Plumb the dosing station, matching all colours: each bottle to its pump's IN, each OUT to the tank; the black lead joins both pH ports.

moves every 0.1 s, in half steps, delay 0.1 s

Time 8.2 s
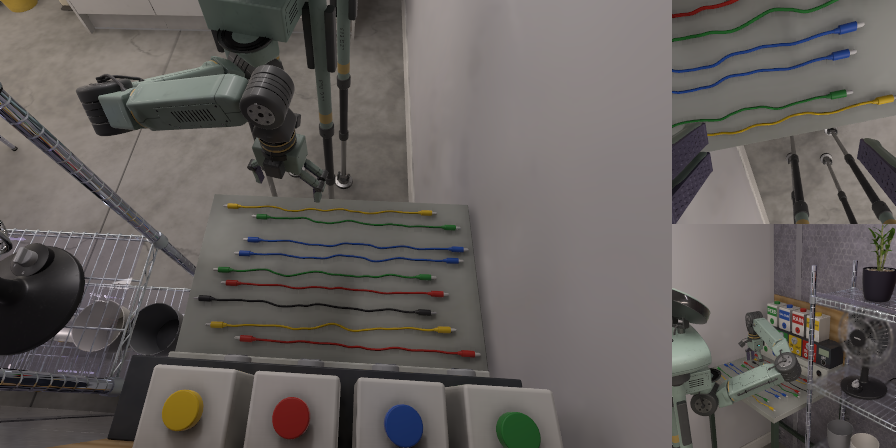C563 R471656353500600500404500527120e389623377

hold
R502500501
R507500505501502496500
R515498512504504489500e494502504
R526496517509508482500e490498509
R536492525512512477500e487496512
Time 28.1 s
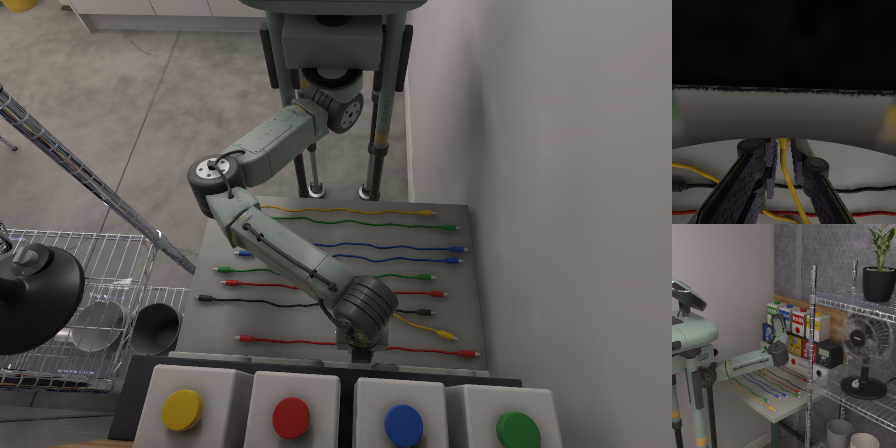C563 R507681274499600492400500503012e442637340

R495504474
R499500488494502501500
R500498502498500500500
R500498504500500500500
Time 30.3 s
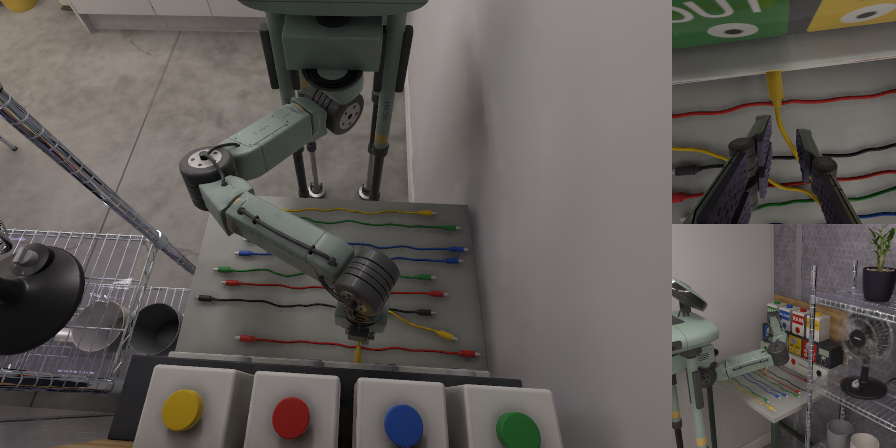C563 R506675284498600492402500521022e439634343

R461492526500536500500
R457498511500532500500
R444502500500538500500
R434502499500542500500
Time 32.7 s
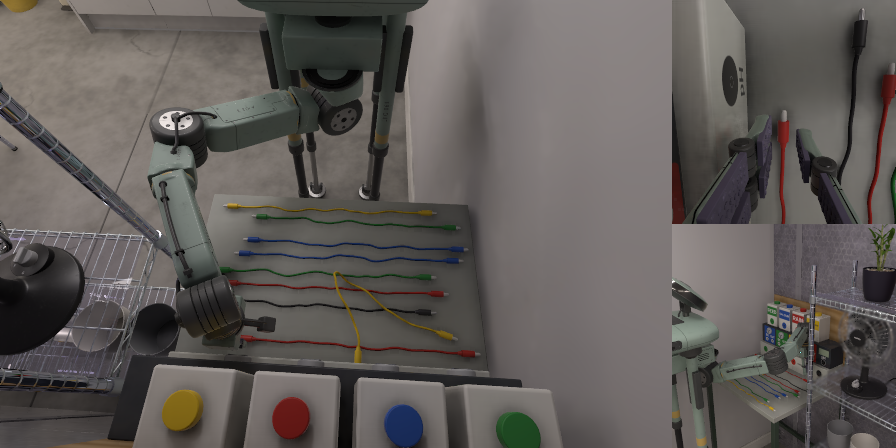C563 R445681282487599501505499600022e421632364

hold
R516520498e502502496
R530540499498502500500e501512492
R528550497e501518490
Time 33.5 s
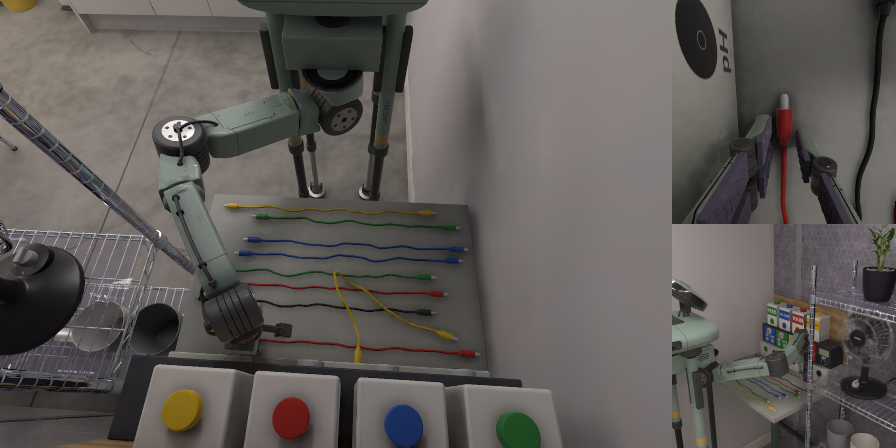C563 R451693281487599501507500600022e420637363

hold
hold
R500502500500500500478
hold
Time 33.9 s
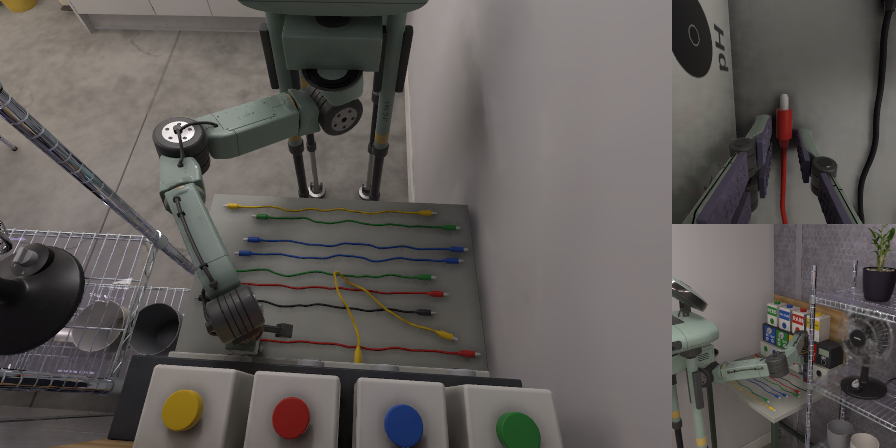C563 R451694281487599500507500600021e420637363

hold
hold
hold
hold
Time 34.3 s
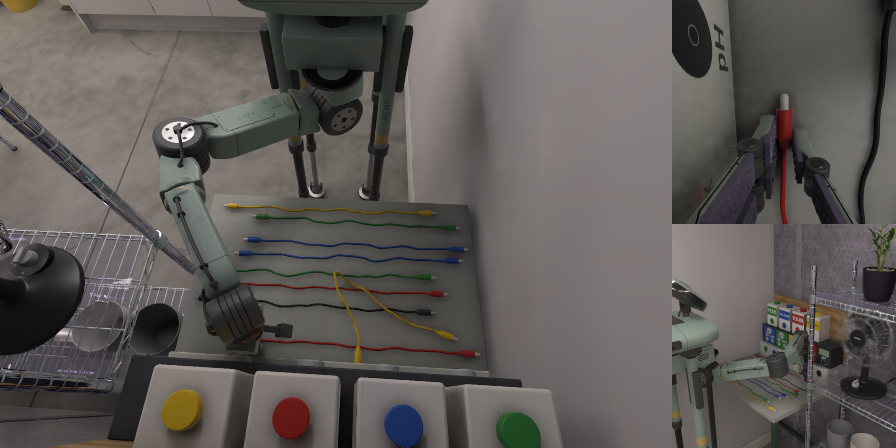C563 R451694281487599500507500600013e420637363

hold
hold
hold
hold
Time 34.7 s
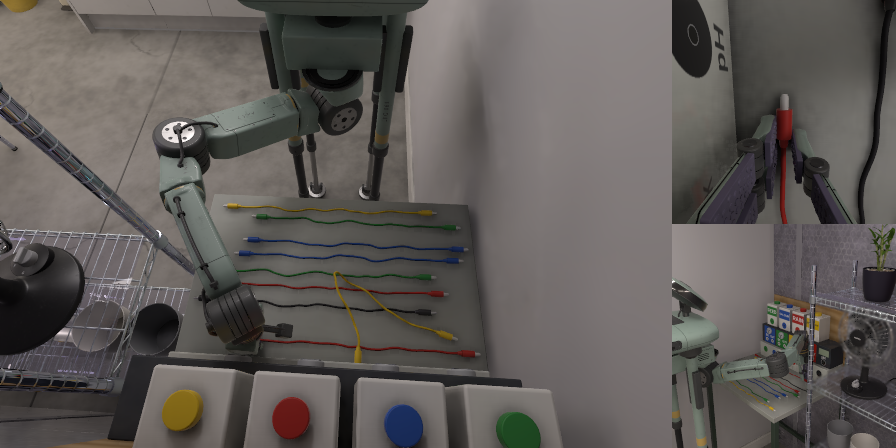C563 R451694281487599500507500600012e420637363

hold
hold
hold
R500500498
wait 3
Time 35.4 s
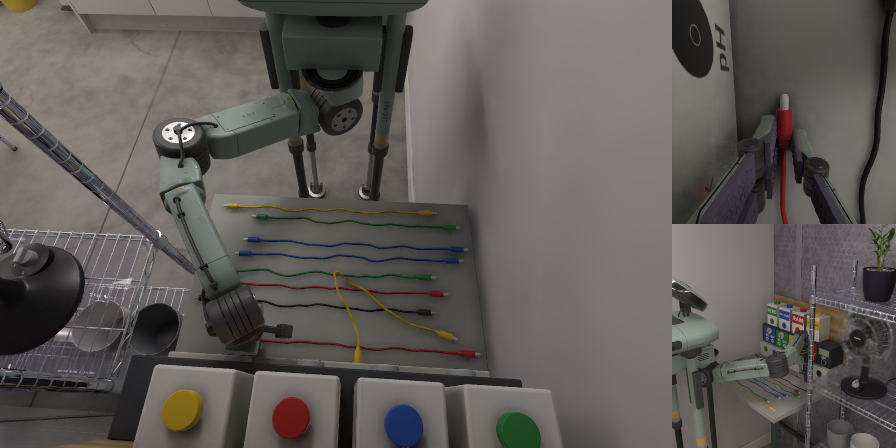C563 R451694281487599501507500600012e420637363

R499478510500496500500
R500458520502492500500
R500456522508478501500
R500468520514464500500e506480499
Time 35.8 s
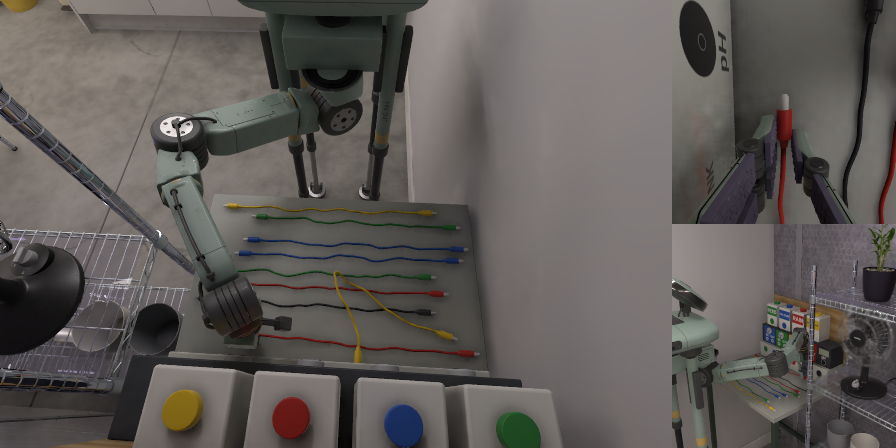C563 R451688284487599501502499600012e420635364

R502472518516456502500e508480497
R502470520516452502500e508482497
R502468520517450504500e509482495
R504468516517448506500e511480495
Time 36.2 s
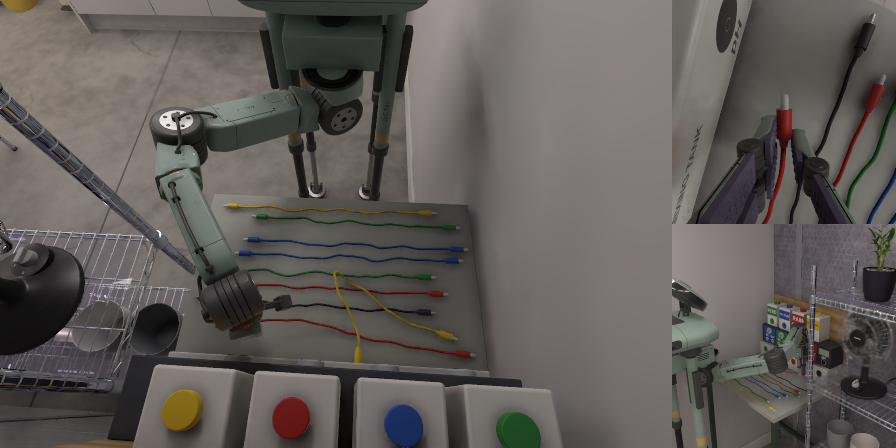C563 R451681288483598508465486593012e421630364

R505468509515452508500
R505470506513456509500
R504468504513454509500
R505464506511450511500
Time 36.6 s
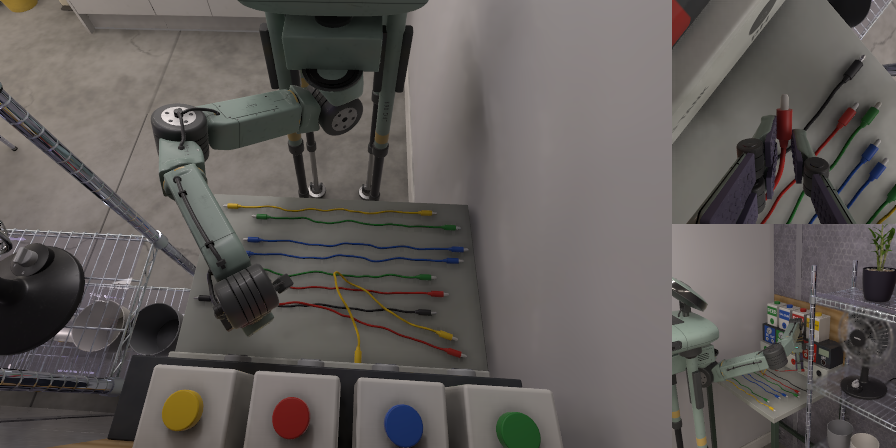C563 R452675290475596511439476576012e424627363

R504464504511450513500e514472498
R504464504511450513500e514470500
R504468502509454513500e510474503
R504470498506456513500
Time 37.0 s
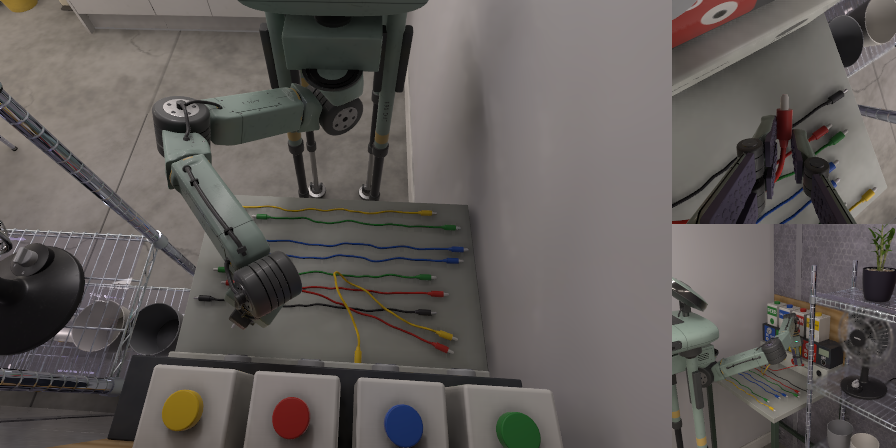C563 R453667291462592506418463543012e427621362

R500476486506454513500
R497484474506452515500
R497496470504458514500
R496502468501466512500e506494497
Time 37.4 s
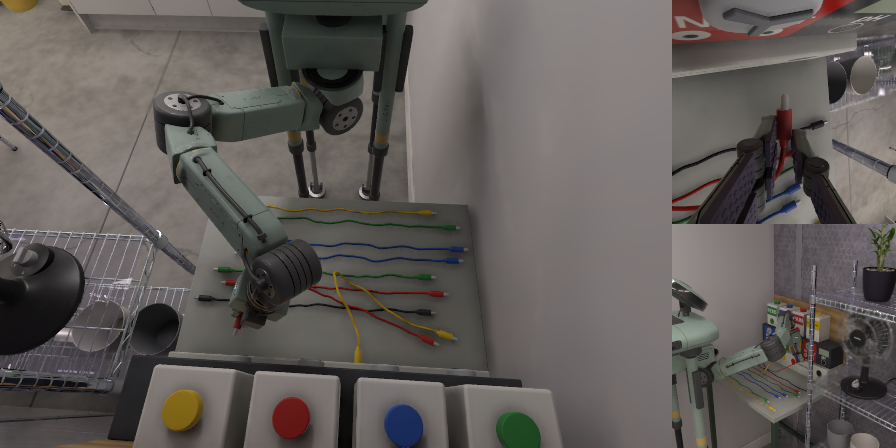C563 R453663286452588495413453513012e428619362

R494508464499478506500
R494510460
R495508474500498500500
hold
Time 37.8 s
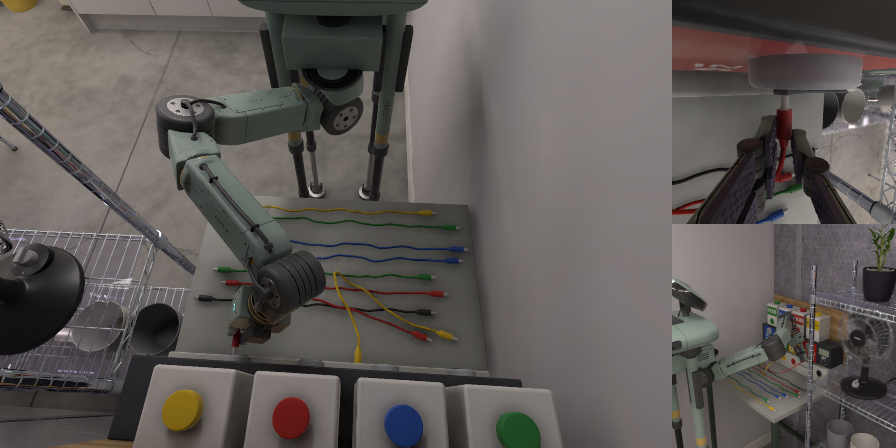C563 R452665279450586490413451505012e430620359

hold
hold
R499500492500498502500
R500498482
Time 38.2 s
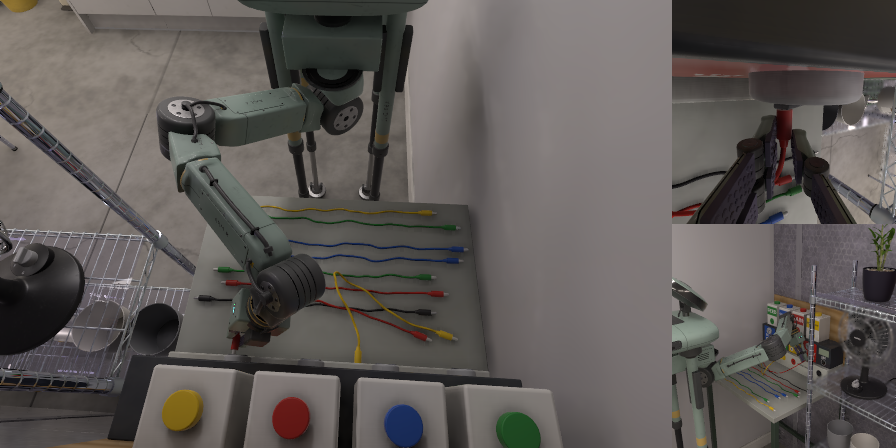C563 R452665279450586490413450504012e430620359

R500498482500498500500
R498500484
R498502484498498500500
R498502484
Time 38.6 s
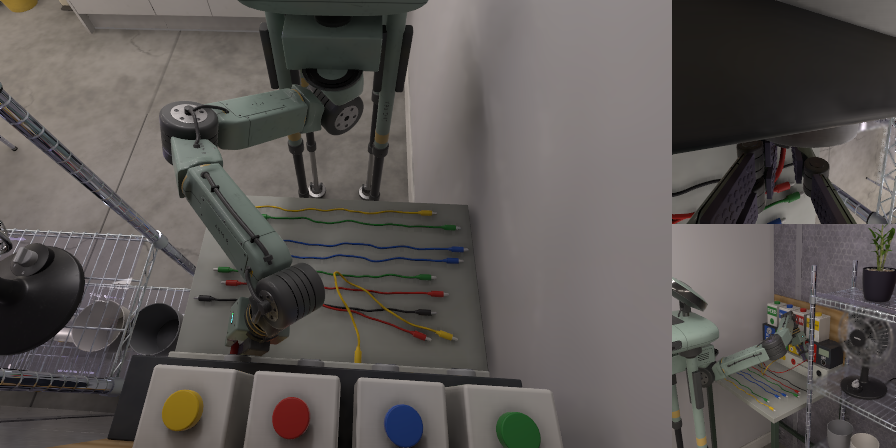C563 R451665275450586489413450503012e432621356

R498502480496498500500
R497504472492496501500
R499504470
R498504466e509498493
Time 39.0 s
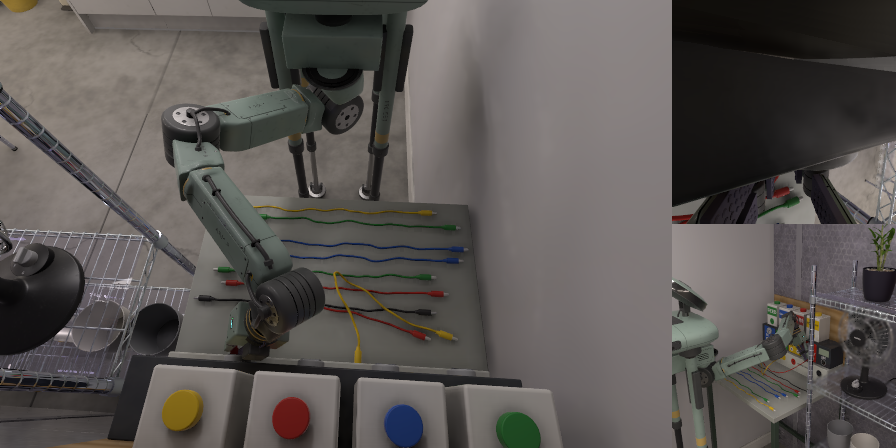C563 R451665274450586489414450503012e433622355

hold
R500504498504502502500
hold
hold
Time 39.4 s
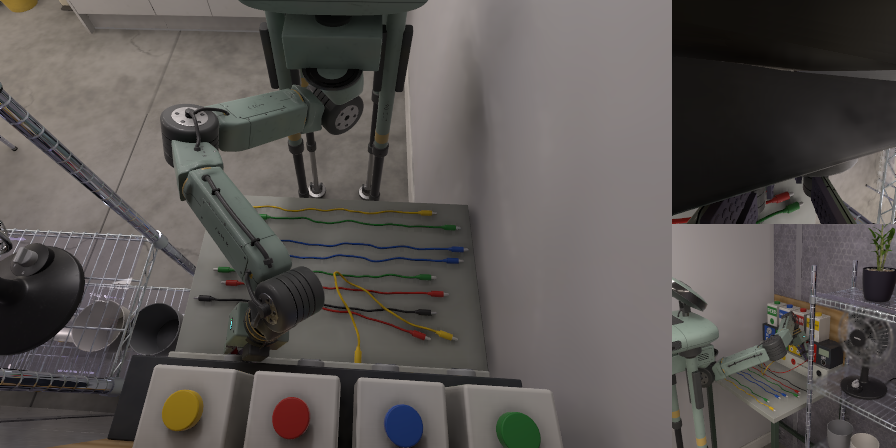C563 R451665273450585487414450502012e432622356

hold
R500504498504502500500
hold
R501504492
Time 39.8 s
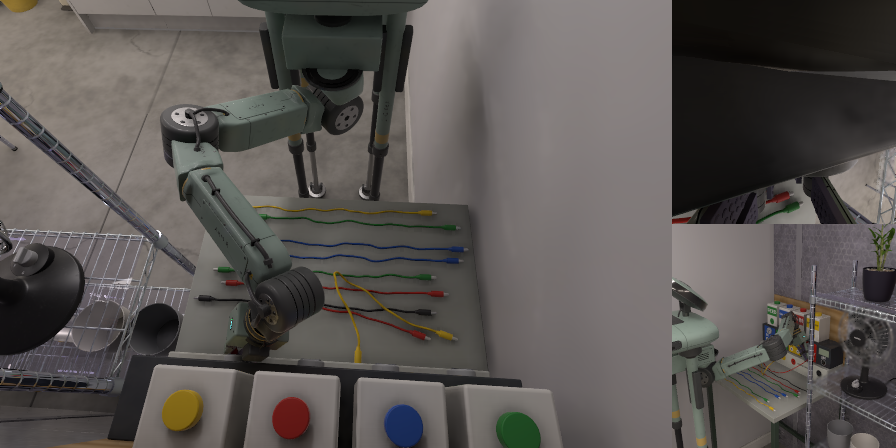C563 R451665273450586486413450502012e432622356

R500504484502502500500
R499506476
R500506468
R500506468
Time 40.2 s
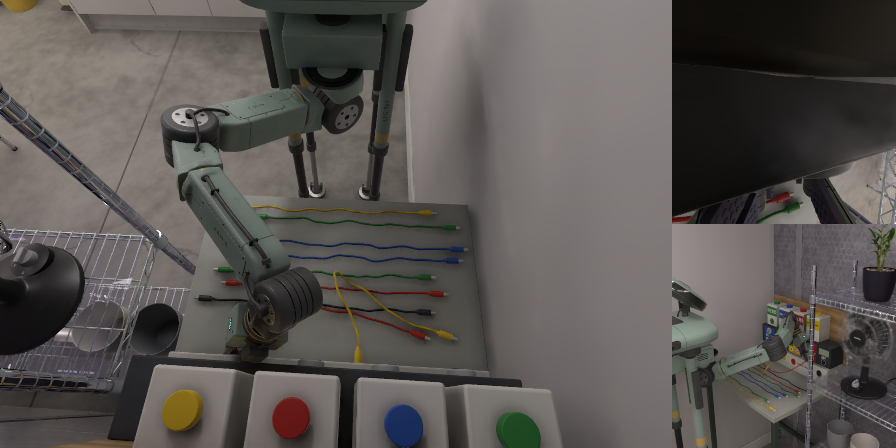C563 R451665273451586486413451502012e432622356

R501506474
R501506488502502504500
R500502500506504503500
R500502502
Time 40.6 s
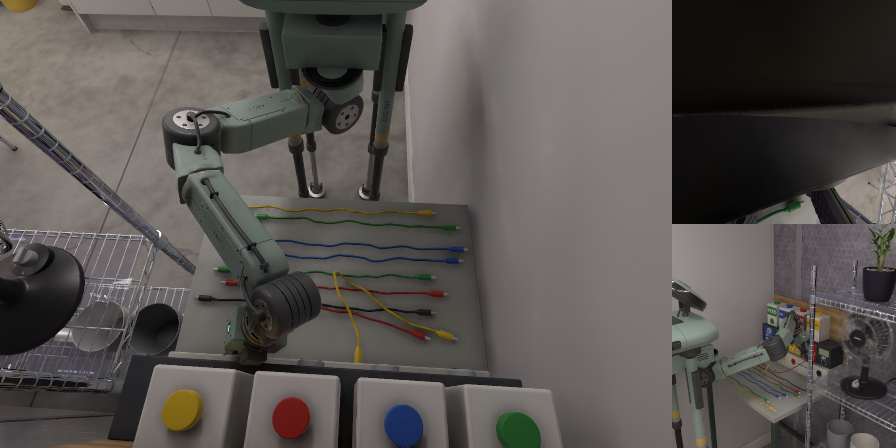C563 R451665272452587488413451502012e432622355

hold
hold
R502502502
R502502504
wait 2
R500500500500500500500
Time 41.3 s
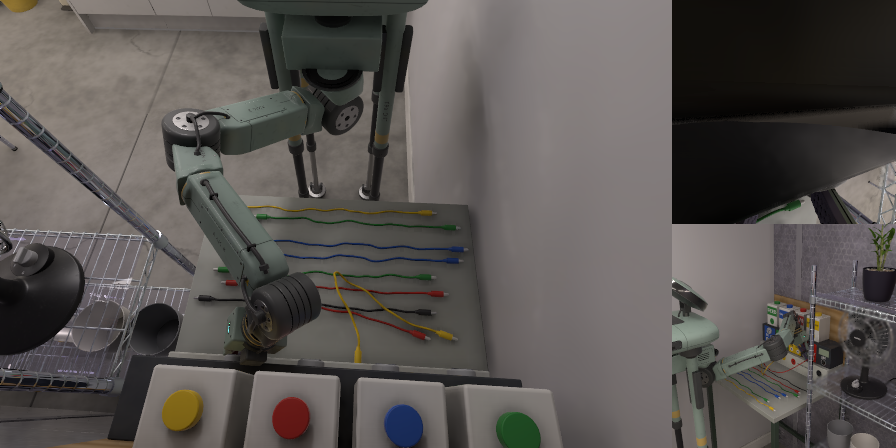C563 R451665272452587488413452503012e432622354

hold
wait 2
R500500500500500500510
R500500500500500500509
hold
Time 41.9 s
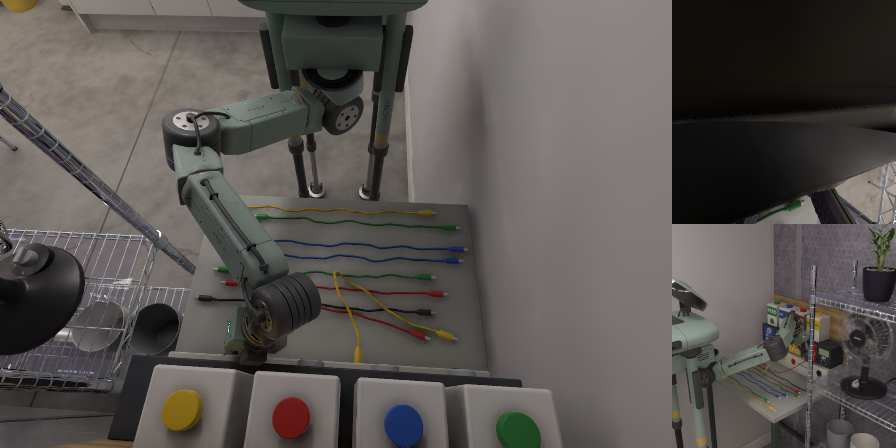C563 R451665272452587488413452503016e432622355

hold
R503494510504500502500
R511482529506500501500
R522472554504492498500
